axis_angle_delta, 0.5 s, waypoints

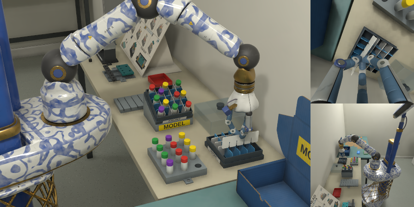R 448 -413 93, 0 -2 -100, 32 95 -2, 0, tips 0 -8 146, 6 4 146, -5 3 146. Base. Camera -450 -1193 818, 52 71 -47, 80 -60 -2

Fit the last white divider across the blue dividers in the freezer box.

position: 0.0 0.1 -3.0; rotation: -0.77 -0.18 -0.62 0.3; gripper: 0.8; thumb: 0.0 1.8 -1.1; index: -1.5 -1.4 -1.2; middle: 1.3 -1.5 -1.2
base: 0.0 0.0 0.0
